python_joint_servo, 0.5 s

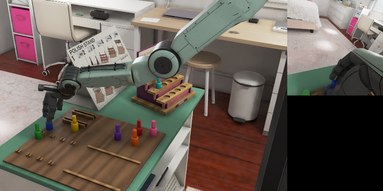R joints 17 37 41 -30 -46 76, 774 -264 70, 29 9 -95, 30 -95 0, 22, tips 20 36 149, 30 77 150, 8 76 150, -13 48 79. Torso joints 706. Base. Camera 480 900 803, -6 -87 -48, -100 6 2
arm.servo_j([0.295, 0.638, 0.719, -0.518, -0.805, 1.330])
arm.gripper.move(0.022)
arm.move_thumb(0.020, 0.036, 0.149)
arm.move_index(0.030, 0.077, 0.150)
arm.move_middle(0.008, 0.076, 0.150)
arm.move_ring(-0.013, 0.048, 0.079)
torso.move(0.706)
base.move(0.000, 0.000, 0.000)

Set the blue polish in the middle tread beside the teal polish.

arm.servo_j([0.294, 0.637, 0.722, -0.519, -0.808, 1.331])
arm.gripper.move(0.004)
arm.move_thumb(0.020, 0.044, 0.149)
arm.move_index(0.031, 0.065, 0.150)
arm.move_middle(0.008, 0.067, 0.150)
